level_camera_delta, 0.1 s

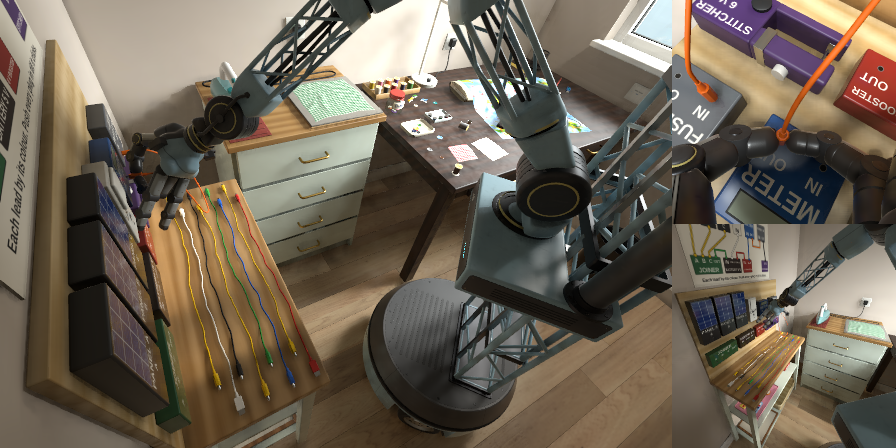R -395 521 559, -82 56 -8, 41 49 -77, 5, tips 0 -17 157, 30 117 163, 0 12 159, -30 116 164. Base. Camera 1519, 8 75 66, 99 -10 0

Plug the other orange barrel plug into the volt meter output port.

R495500497500500500495t500508497i500493505m500488494r500494504 B500500500
